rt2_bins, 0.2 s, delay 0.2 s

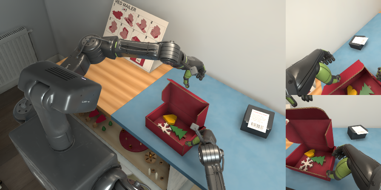R 485 -161 957, 4 64 -77, 99 -11 -4, 53, tips 15 13 124, 21 81 125, 4 81 126, -12 82 121, -28 83 109. L 597 -54 1140, 10 -6 -99, -98 19 -11, 53, tips 15 -13 124, 21 -81 125, 4 -81 125, -13 -81 121, -27 -83 109. Base. Camera -141 -454 1893, 51 47 -72, 68 -74 0

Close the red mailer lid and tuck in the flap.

0 129 131 121 128 128 128 112 128 128 128 128 128 128 128 128 128 128 128 128 128 128 128 125 128 123 132 132 128 114 128 128 128 128 128 128 128 128 128 128 128 128 128 128 128 128 128 128
